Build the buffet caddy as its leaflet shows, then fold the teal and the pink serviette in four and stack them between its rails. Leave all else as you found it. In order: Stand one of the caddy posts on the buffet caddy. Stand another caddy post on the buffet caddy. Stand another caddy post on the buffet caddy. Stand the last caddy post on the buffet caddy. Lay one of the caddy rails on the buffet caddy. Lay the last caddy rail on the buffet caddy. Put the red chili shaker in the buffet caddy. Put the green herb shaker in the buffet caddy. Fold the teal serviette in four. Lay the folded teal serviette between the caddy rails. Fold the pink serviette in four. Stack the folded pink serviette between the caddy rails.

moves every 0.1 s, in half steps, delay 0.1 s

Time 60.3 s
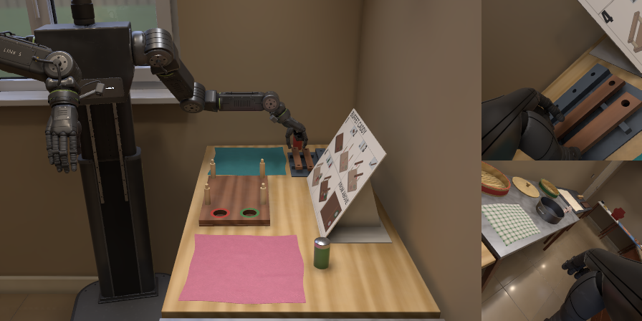C522 R407593483500600500518500402081t513490603i518589604m503590605r489590602l476588586e330531523 L551656664502600499400502503025t513487605i513434605m506464562r492466556l482467550e453607667

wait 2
L496514501t500499500
L494530500500498500500t500494500i500505500m500500499r500500499
L494544500t500499500i500502500m499500500
L496546498t500495500i500504500
L497542500t500502500i500499500
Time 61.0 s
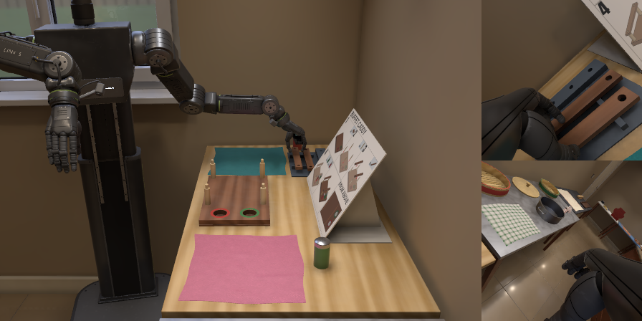C522 R407593483500600500518500402081t513490603i518589604m503590605r489590602l476588586e330531523 L550661664502600499400502503021t513484605i513437605m505464562r492466555l482467550e452608666

L497534500t500498500i500502500
L498522501t499495500i499504500m501500500
Lt500495500
Lt500495500i500505500
Lt500495500i500505500
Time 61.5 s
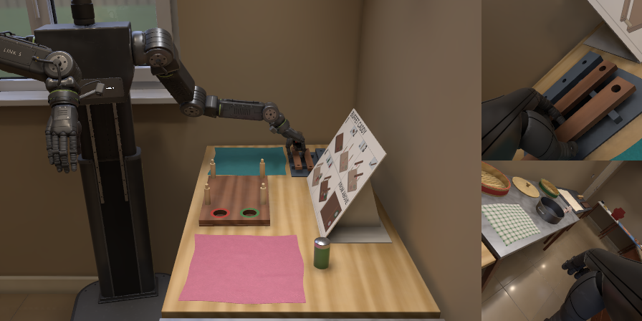C522 R407593483500600500518500402081t513490603i518589604m503590605r489590602l476588586e330531523 L550667664502600499400502502015t513479605i512441605m506464562r492466555l482467550e453609664

Lt500495500i500505500
Lt500498499i500503499
Lt500493498i501508498m500500499r500500499l500500499
Lt501488496i502512496m500500497r500500497l501500498
Lt501486496i502513496
L497496500i502513496m500500497l501500498
L497484500500502500500m500500497r500500498l500500498
